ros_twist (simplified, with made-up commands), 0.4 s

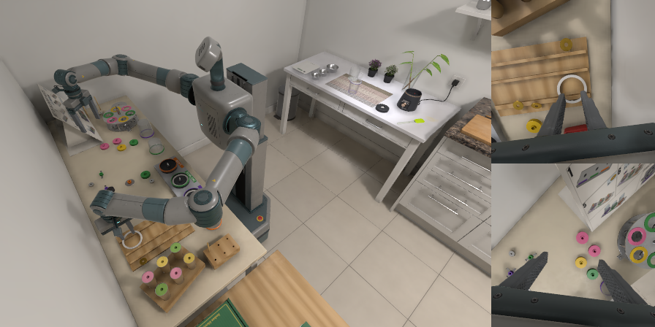R 583 -454 209, 0 0 -100, -78 -62 0, 108. L 684 204 87, 0 -13 -99, 100 0 0, 33. Base. Camera 632 908 1048, -44 -53 -72, -78 63 0

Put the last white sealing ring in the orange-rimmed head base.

right_twist: {linear: {x: 0.000, y: -0.005, z: -0.002}, angular: {x: 0.00, y: 0.00, z: 0.00}}
right_gripper: {position: 0.108}
left_twist: {linear: {x: 0.000, y: -0.004, z: 0.001}, angular: {x: 0.00, y: 0.00, z: 0.00}}
left_gripper: {position: 0.033}
cmd_vel: {linear: {x: -0.003, y: -0.003}, angular: {z: -0.001}}
